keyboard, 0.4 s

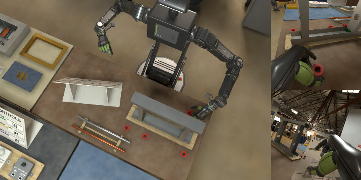R -173 1510 874, 40 58 -70, -2 -76 -64, 35, tips 15 12 125, 15 81 126, 6 44 74, -10 40 66, -22 39 59. L 386 1672 495, -57 77 29, 44 -1 90, 38, tips 15 -10 125, 15 -83 126, 7 -44 74, -10 -40 66, -22 -39 59. Base. Camera 1710, 0 93 37, 100 0 0

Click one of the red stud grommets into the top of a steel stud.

R> x1 L> a2 f16 s1
